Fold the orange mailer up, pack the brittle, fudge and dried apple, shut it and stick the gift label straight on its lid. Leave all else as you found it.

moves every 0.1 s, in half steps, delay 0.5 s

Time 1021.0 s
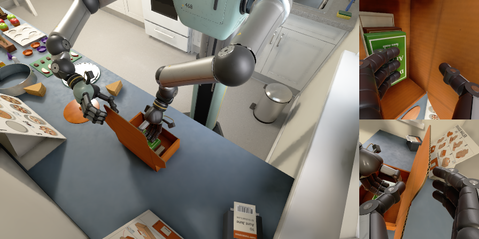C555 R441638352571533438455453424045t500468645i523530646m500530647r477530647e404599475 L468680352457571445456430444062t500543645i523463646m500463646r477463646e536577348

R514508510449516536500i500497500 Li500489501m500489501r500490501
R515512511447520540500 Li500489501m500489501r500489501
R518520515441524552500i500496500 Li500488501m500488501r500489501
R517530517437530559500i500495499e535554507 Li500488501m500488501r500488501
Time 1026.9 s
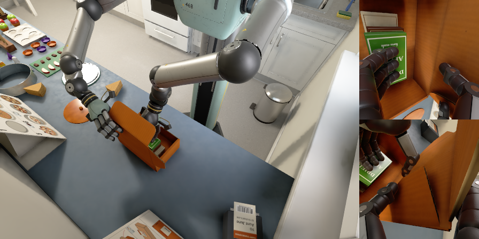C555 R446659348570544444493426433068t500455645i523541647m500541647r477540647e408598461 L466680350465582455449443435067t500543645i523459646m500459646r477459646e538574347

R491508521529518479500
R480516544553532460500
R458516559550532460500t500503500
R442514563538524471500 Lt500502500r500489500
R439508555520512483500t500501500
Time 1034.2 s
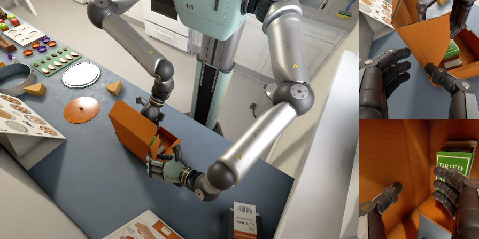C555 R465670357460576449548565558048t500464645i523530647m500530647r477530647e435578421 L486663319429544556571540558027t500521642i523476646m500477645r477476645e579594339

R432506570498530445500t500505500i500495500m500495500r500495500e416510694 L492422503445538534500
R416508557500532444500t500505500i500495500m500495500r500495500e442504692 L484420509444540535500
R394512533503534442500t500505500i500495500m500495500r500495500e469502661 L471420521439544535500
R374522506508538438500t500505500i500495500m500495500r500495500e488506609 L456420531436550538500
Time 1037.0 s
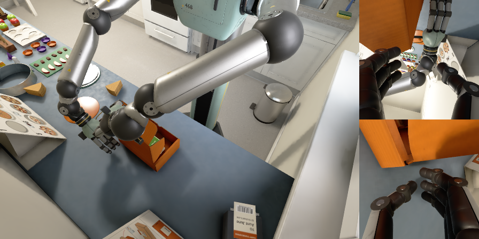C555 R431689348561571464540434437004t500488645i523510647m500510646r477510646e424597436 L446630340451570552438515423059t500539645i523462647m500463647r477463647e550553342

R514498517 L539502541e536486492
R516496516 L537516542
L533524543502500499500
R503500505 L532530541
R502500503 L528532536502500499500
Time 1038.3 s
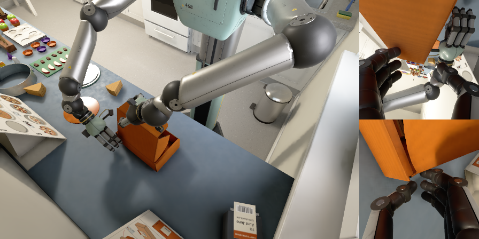C555 R434689350561571464540434437004t500488645i523510647m500510646r477510646e420596440 L461642358451570553440517422059t500539645i523463647m500463647r477463647e565555338

L504554509471504494500i500505500
R503498505500498500500 L502538506467500501500t500498500i500507499e479502505
L503526505469500507500i500508499e503512498
L504518502468500510500i500509499e502512499
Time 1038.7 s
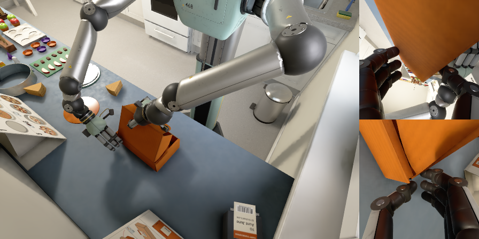C555 R434689351561571464540434437004t500488645i523510647m500510646r477510646e420596440 L465655363460577549440518422060t500540645i523459647m500463647r477463647e560560339

R505498504 L504516502468500510500m500502500
L500508500477498506500i500508500
L500502500t500498501m500501500
R502498503 L499498498498500501500i500507500
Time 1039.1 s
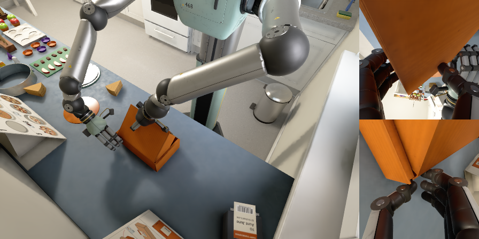C555 R435689351561571464540434437004t500488645i523510647m500510646r477510646e420596440 L465665365462587532439503421062t500540645i523458647m500461647r477463647e556561339

hold
hold
Lt500499500
L500500500498500501500t500500499i500504500m500499500r500499500
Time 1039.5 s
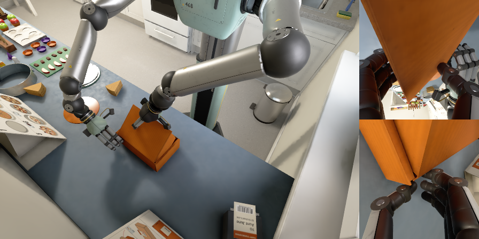C555 R435689351561571464540434437004t500488645i523510647m500510646r477510646e420596440 L466668365458589516439486422060t500540645i523462646m500462647r477463647e556561339

L503510505494500499500t500501499i500503500m500498500r500498500
L507520510488498496500t500502500i500502500e485516503
Ri500499500 L509522513488498494500i500502500e485520503
L510520515493498493500t500501500i500502500e485520503
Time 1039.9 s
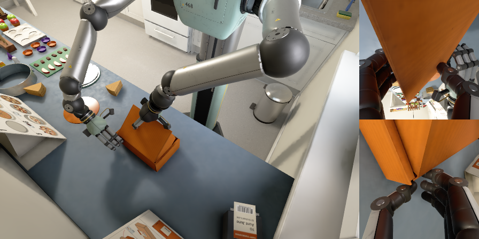C555 R435689351561571464540434437004t500488645i523510647m500510646r477510646e420596440 L466668365458589516439485422059t500539645i523463646m500462647r477463647e556561339

L510516515494498492500e479516505
L510514515496498491500e476506507
L509510513502498486500t500497500
L507504510512500479500t500495500i500503499m500502500r500502500
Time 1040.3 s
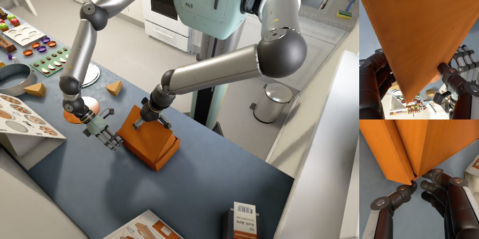C555 R435689351561571464540434437004t500488645i523510647m500510646r477510646e419596441 L467671366459591511440482422063t500541645i523462647m500461647r477461647e554563340

L505498507517500476500t500491500i500504499m500503500r500503500
L507498507519498475500t500490500m500504500r500504500
L505504504522498475500t500489500
R500494503 L501510502525500477500t500489500i500504500m500504500r500504500
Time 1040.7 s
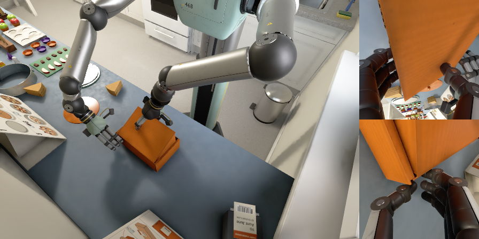C555 R435689351561571465540434437004t500488645i523510647m500510646r477510646e419596441 L469675369464593506439482422068t500546645i523460647m500460647r477461646e550564341

R480466502 L500514500522500482500t500489499i500505500m500505499r500504499
R456434504 L500516500516500488500t500501500i500498500m500498500r500497500
R447420525 L501510502510500493500t500505500i500496500m500495500r500495500
R449422549 L502504503t500508501
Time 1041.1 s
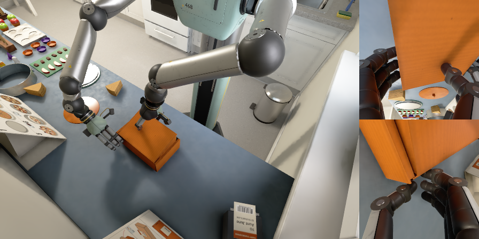C555 R435689351561571464540434437004t500488645i523510647m500510646r477510646e419596441 L470675370480597517439501421064t500544645i523462646m500462647r477463647e544564344

R451432566 L502490503t500509501
R455438568500500497500 L507472500t500510501
R473460546 L536452482t500505501
R494484516 L575438464t500500501e574450473
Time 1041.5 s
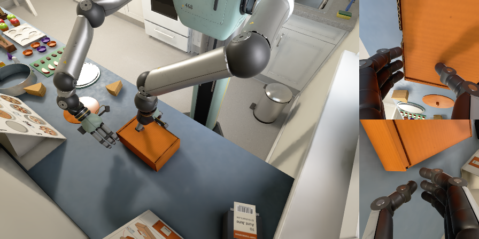C555 R428680352561571464540434437004t500488645i523510647m500510646r477510646e414589444 L470677370491595530440518422053t500535644i523464646m500464646r477464646e540567346

L599434452t500498500e595442472
L597438454
L564460472
L520484493t500499500
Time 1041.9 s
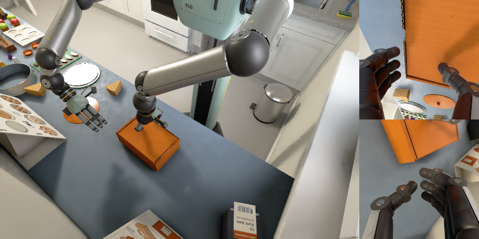C555 R417666365561570464540433437004t500488645i523510647m500510646r477510646e405581458 L471673370492595530440520423065t500543645i523461646m500461646r477461646e543564344

hold
R498500504
hold
L504498502
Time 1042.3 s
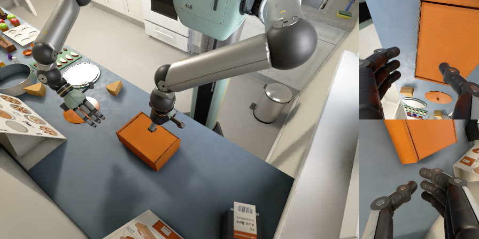C555 R418665365561570464540433437004t500488645i523510647m500510646r477510646e405581458 L490660360491595531440519422064t500542645i523461646m500460646r477461646e562553339

L507498503
R507496500 L507496503
hold
L503498500
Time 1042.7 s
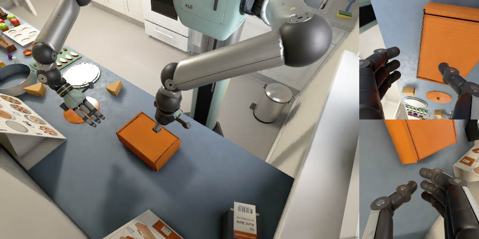C555 R417666366562570464540433437004t500488645i523510647m500510646r477510646e405581458 L490660360492595531440520423064t500542645i523461646m500460646r477461646e562553339

hold
hold
L530500484487462495500t500498500i500502500m500502500r500502500
L558502464474422491500t500494500i500506500m500506500r500506500
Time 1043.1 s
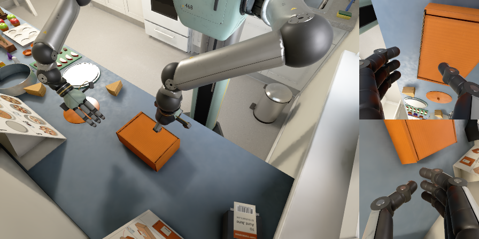C555 R418665366561570464540433437004t500488645i523510647m500510646r477510646e405581458 L491659361492595531440520423064t500542645i523461646m500460646r477461646e563553339

L570502458472408495500t500491500i500509500m500509500r500509500e577502492
L572504456474406501500t500489500i500511500m500511500r500511500e575502496
L568506457476406507500t500488500i500510500m500511500r500510500e572512498
L568506457478404513500t500491498i500504499m500504499r500504499e567518502
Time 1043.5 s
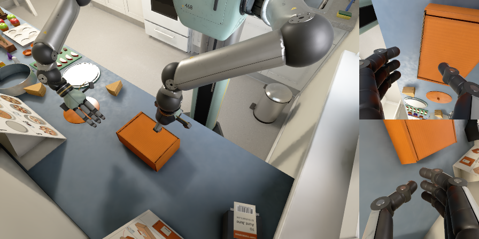C555 R418665366562570464540433437004t500488645i523510647m500510646r477510646e405581458 L493660359490596526450518416063t500541645i523461646m500461646r477461646e566553339

L566506458479406519500t500499500i500500501m500501500r500500501e567520504
L566506458480408527500t500498500i500502500m500502500r500502500e571532506
L568506457481410533500t500492498i500504499m500504499r500504499e582550513
L568504457483412539500t500479493i500511497m500510498r500511497
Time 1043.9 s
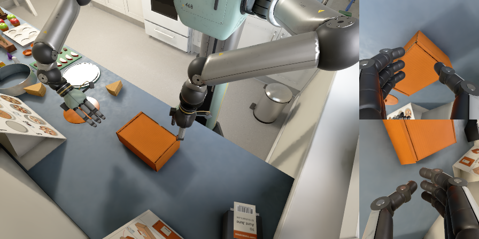C555 R418665366561570464540433437004t500488645i523510647m500510646r477510646e405581458 L508661349482598497517500401042t500531645i523472646m500472647r477472646e584554337

L568506457483414546500t500499500i500501500m500501500r500501500
L560506460483422549500
L551506469487438544500
L538504478491458536500t500505502i500498501m500498501e586542549
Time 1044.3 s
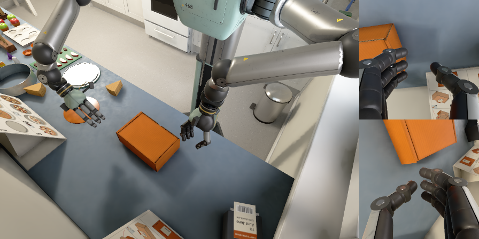C555 R418665366562570464540433437004t500488645i523510647m500510646r477510646e405581458 L522662338476591468577498436033t500526645i523475646m500475646r477475646e601561339

L529504482492468530500e579544552
L529502482494468529500e561534548
L527502483494470529500t500501500e545522537
L523500484492476527500e528518526
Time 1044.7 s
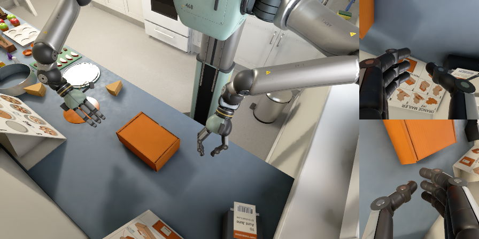C555 R418665365561570464540433437004t500488645i523510647m500510646r477510646e405581458 L535664329473578443596524487028t500523644i523477646m500477646r477477646e620571346

L521500485494478526500e516524516
L521502485494480526500e507528510
L521502485492480527500e499528506
L525502483493476532500e494530502
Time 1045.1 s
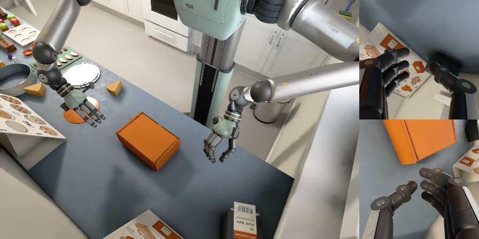C555 R418665366561570464540433437004t500488645i523510647m500510646r477510646e405581457 L541665325472569433589544509032t500525645i523476647m500476647r477476646e634578355

L535504477492468545500e487538499
L545506471489462557500e484544499
L555506464486460566500
L562508459484460575500e490548507
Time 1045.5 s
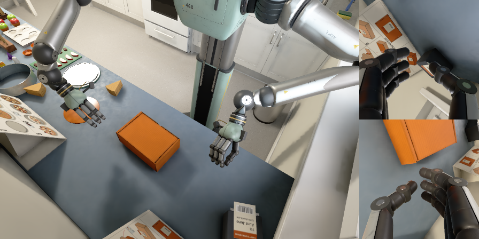C555 R418665365561570464540433437004t500488645i523510647m500510646r477510646e405581457 L547665321471561426577561521032t500526645i523476647m500476647r477476646e637583359

L565508457488470562500e507530517
L567506456e524492520
L549502465497496507500
L524500485
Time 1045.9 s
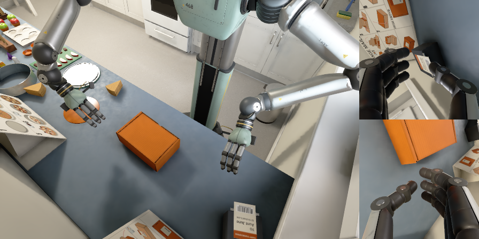C555 R418665365561570464540433437004t500488645i523510647m500510646r477510646e405581457 L556666314471544415539586531032t500526645i523476647m500476647r477476646e635591359

hold
hold
hold
hold
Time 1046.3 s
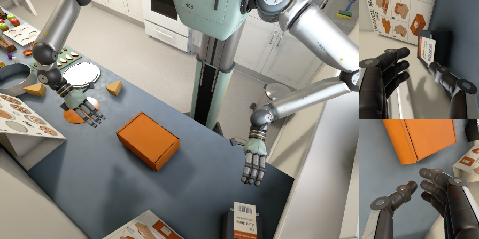C555 R418665365561570464540433437004t500488645i523510647m500510646r477510646e405581457 L569667304472531409510595530032t500526645i523476647m500476647r477476646e639592363

L500498503
L495498503
hold
hold
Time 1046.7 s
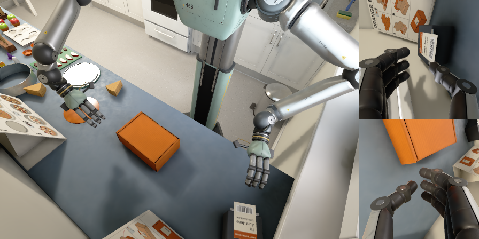C555 R418665365561570464540433437004t500488645i523510647m500510646r477510646e405581457 L570667304473531409510595530032t500526645i523476647m500476647r477476646e639591363

L500500503
L497520500
L497540492
L494548485
L492546479
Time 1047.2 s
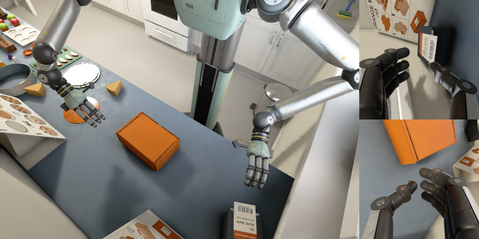C555 R418665365561570464540433437004t500488645i523510647m500510646r477510646e405581457 L569667304473531409510595530032t500526645i523476647m500476647r477476646e639592363

L491538470
L489528464
L486516456
L486506456
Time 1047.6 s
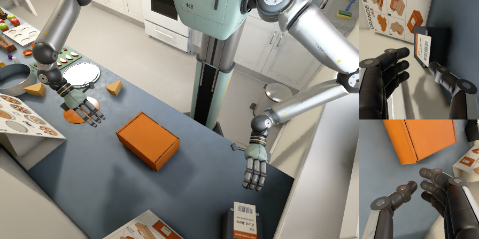C555 R418665366561570464540433437004t500488645i523510647m500510646r477510646e405581457 L568675302472531409510595530032t500526645i523476647m500476647r477476646e635597362

L492500471
hold
hold
hold
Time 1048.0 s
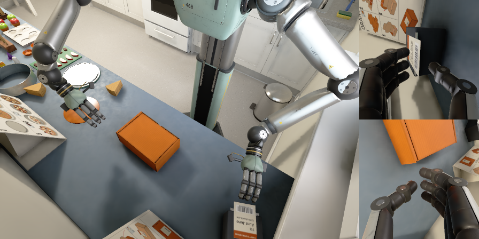C555 R418665365561570464540433437004t500488645i523510647m500510646r477510646e405581457 L566682293472531409510595530032t500526645i523476647m500476647r477476646e631601360

hold
Lt500491500i500507500m500507500r500506501
Lt500485497i500506501m500512496r500505501
Lt500485497i500506501m500512496r500506501
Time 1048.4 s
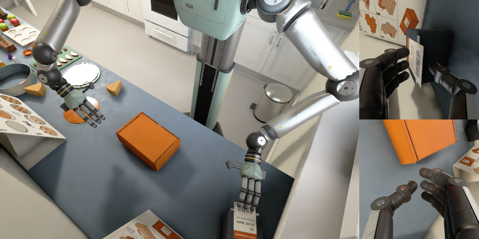C555 R418665365561570464540433437004t500488645i523510647m500510646r477510646e405581457 L565682289473531409510595530032t500526645i523476647m500476647r477476646e630601359

Lt500485496i500507500m500511496r500507500
Lt500486496i500507499m500509497r500508499
Lt500489497m500508498
Lt500489497m500508498
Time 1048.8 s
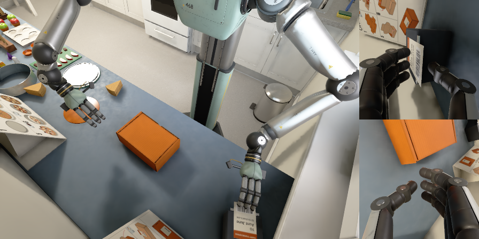C555 R418665365561570464540433437004t500488645i523510647m500510646r477510646e405581457 L565682289473532409510595530020t500519645i523480647m500481646r477480647e630600359

Lt500487496
Lt500487495
Lt500486494i500503500r500501500
Lt500485492i500505499r500502500
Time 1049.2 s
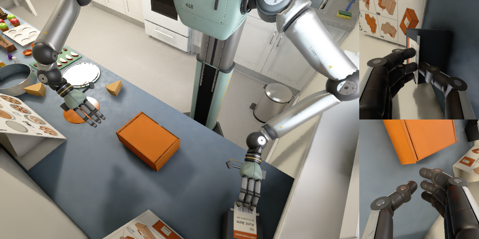C555 R418665365561570464540433437004t500488645i523510647m500510646r477510646e405581457 L565682289473532409510595530000t500506641i523487647m500490643r477487647e630600359

Lt500484490i500506498r500503500
L498496501t500485489i500508497
L498484501
L498470501
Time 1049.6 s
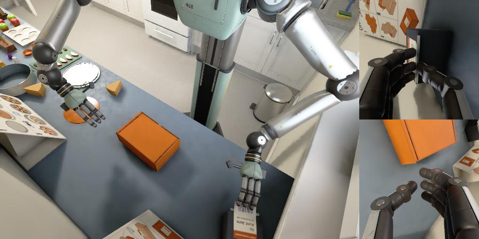C555 R418665366561570464540433437004t500488645i523510647m500510646r477510646e405581457 L565682290473531409510595530000t500502642i523487647m500489644r477488647e630600359

L500464503t500499497i500501499r500501498
L499460506t500500499i500497501m500512496
L500448503i500494502r500499499
L500438500t500497498i500497501m500509496
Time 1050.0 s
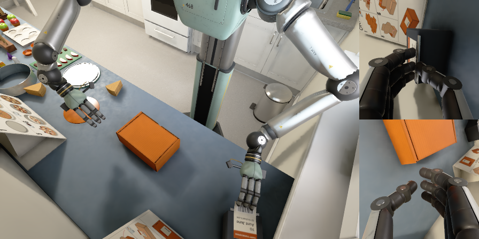C555 R418665365561570464540433437004t500488645i523510647m500510646r477510646e405581457 L565681289473531409510595530000t500500641i523489647m500488644r477488647e631600359

L500434500m500508497r500499501
L500432500i500501500
L500432503
L500438503
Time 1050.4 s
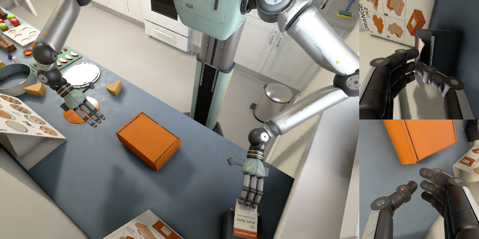C555 R418665366561570464540433437004t500488645i523510647m500510646r477510646e405581457 L564672289473532409510595530000t500503641i523489647m500490644r477490645e635594360

L500460503
hold
hold
hold
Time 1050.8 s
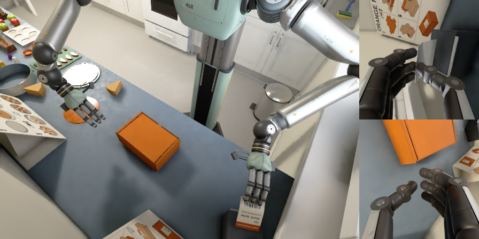C555 R418665365561570464540433437004t500488645i523510647m500510646r477510646e405581457 L564658289473532409510595530000t500503641i523488647m500490644r477488646e641585363

hold
hold
hold
L502498503
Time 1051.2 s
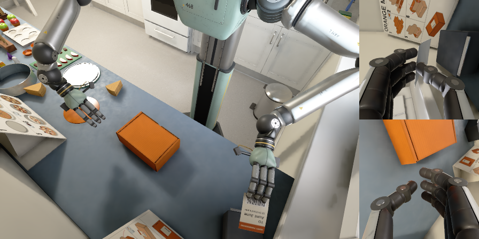C555 R418665365561570464540433437004t500488645i523510647m500510646r477510646e405581457 L564653289473532409510595530000t500503641i523489647m500490644r477488646e643582364

hold
hold
L500498503
R502498503497496502500 L493496507500502500500
